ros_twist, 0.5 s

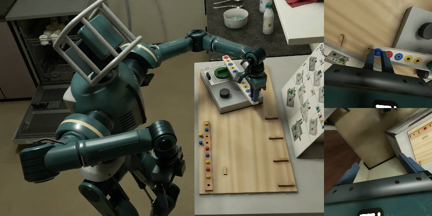R 382 -292 339, 0 0 -100, 0 100 0, 110. L 482 380 126, 0 -1 -100, -58 82 0, 19. Base. Camera 709 -885 1236, -35 66 -66, 92 36 -13

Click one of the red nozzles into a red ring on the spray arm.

right_twist: {linear: {x: 0.000, y: 0.000, z: 0.000}, angular: {x: 0.00, y: 0.00, z: 0.00}}
right_gripper: {position: 0.110}
left_twist: {linear: {x: -0.023, y: -0.080, z: 0.033}, angular: {x: 0.01, y: 0.00, z: -0.01}}
left_gripper: {position: 0.025}
cmd_vel: {linear: {x: 0.000, y: 0.000}, angular: {z: 0.000}}
